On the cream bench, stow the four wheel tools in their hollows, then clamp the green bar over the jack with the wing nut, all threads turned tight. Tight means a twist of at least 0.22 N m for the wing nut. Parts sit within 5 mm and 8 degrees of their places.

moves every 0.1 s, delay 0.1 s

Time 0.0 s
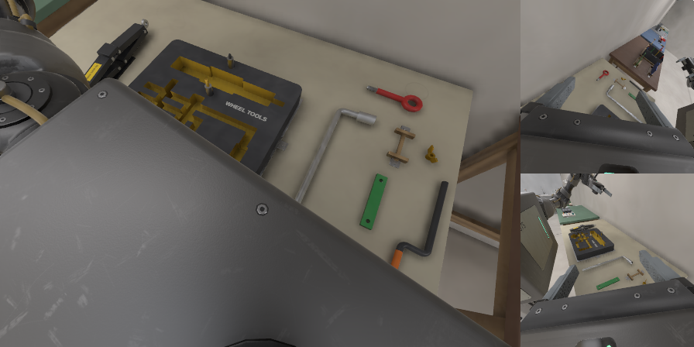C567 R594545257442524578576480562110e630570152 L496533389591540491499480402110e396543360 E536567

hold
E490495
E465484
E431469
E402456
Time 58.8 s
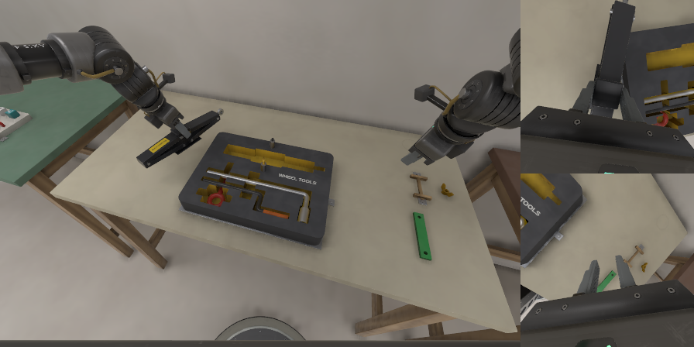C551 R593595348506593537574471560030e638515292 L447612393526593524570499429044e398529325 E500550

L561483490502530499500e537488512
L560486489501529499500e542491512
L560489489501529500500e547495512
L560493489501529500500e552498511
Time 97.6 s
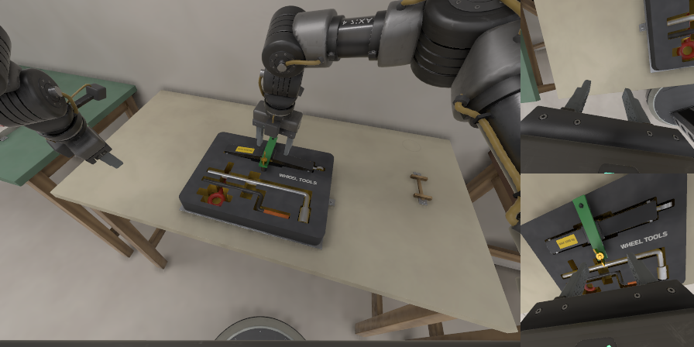C551 R516605368494599514592511462070e573520330 L412594349494593537574529439058e367512294 E500550

R557486487512500503500
R557490486511500501500
R557493486509500499500e558492477
R559494486507501498500
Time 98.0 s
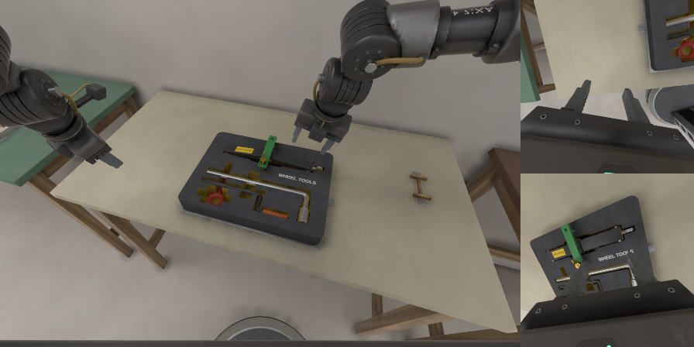C551 R540600362491595531591520464070e601516322 L412594349494593537574529439058e367512294 E500550

R561495485506501496500
R561496485504501495500
R560497484502501495500
R558496485501501495500e540500468
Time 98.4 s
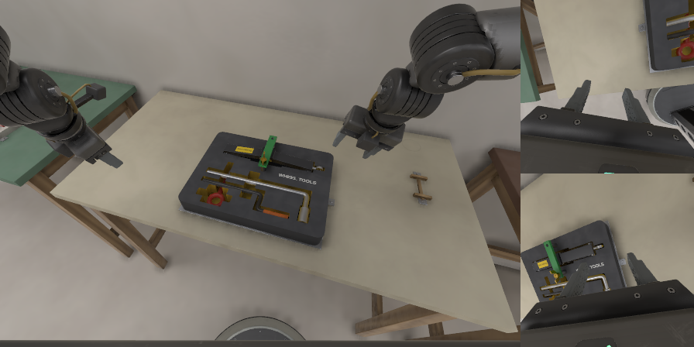C551 R566598356497593537592517464070e622516310 L412594349494593537574529439058e366512294 E500550

R553495486500501495500e533497469
R546494487500501495500e525492471
R539495489499501495500e519493475
R529495492e514497481
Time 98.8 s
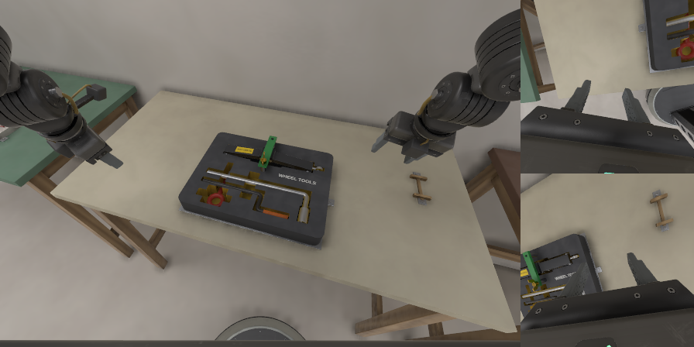C551 R586596350504593537592511463070e634514297 L412594349494593537574529439058e366512294 E500550

R520496495499501498500
R512497497
R507499499500500499500
R504499499
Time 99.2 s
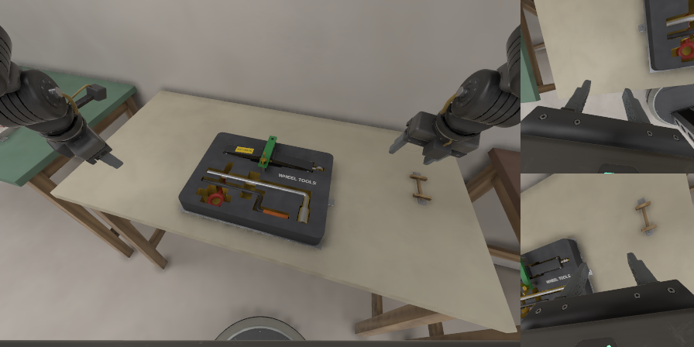C551 R592595349506593537592509463070e638515293 L412594349494593537574529439058e366512294 E500550

R501499500500500499500
hold
R500500500
hold
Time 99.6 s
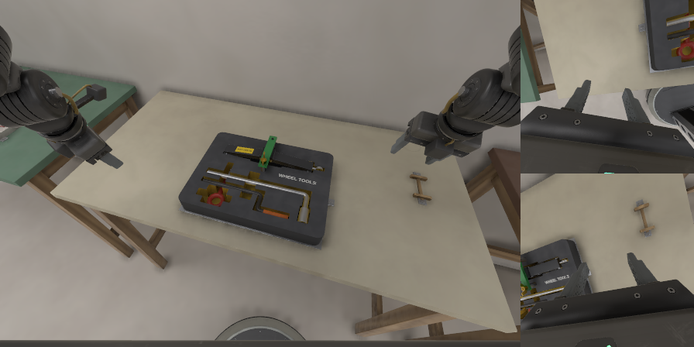C551 R593595349506593537592508463070e638515293 L412594349494593537574529439058e367512294 E500550

hold
hold
hold
hold
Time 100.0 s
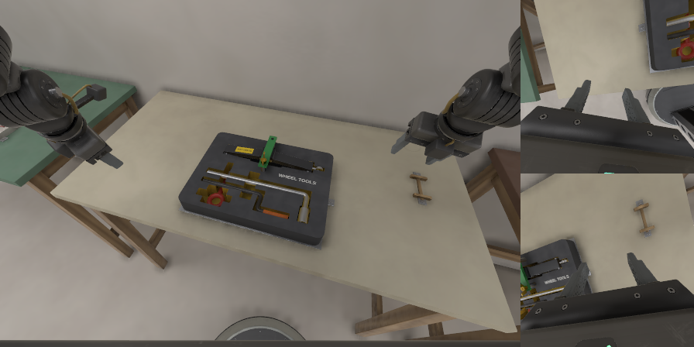C551 R593595349506593537592508463070e638515293 L412594349494593537574529439058e367512294 E500550

hold
hold
hold
hold
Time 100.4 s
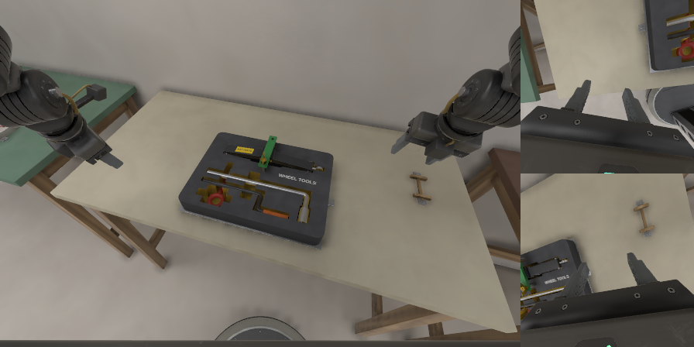C551 R593595349506593537592508463070e638515293 L412594349494593537574529439058e367512294 E500550

done
